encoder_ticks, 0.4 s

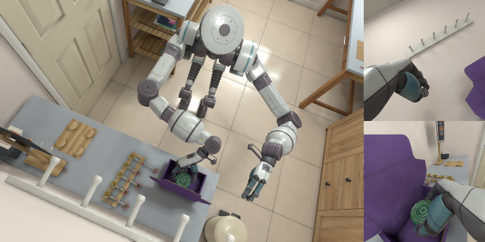R joints 135 12 -91 85 43 -107 158, 943 49 70, 65 12 -75, 18 -98 0, 54, tips 22 8 153, 21 108 155, 9 56 78. L joints 103 54 -36 100 37 -31 34, 963 318 290, 84 -22 -49, -47 13 -87, 0, tips 20 -50 153, 30 -65 155, 6 -64 154. Torso joints 194. Base. Camera 1173 -42 1285, -41 -1 -91, -29 95 12
3584,2185,1017,3010,2533,832,3847,54,22,8,153,21,108,155,9,56,78,3225,2667,1634,3188,2464,1693,2437,0,20,-50,153,30,-65,155,6,-64,154,194,0,0,2048

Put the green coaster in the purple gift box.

3564,2183,1001,2998,2517,854,3857,39,22,14,153,22,100,155,9,56,78,3222,2667,1634,3187,2462,1696,2437,0,21,-51,152,30,-62,154,6,-63,154,196,0,0,2048
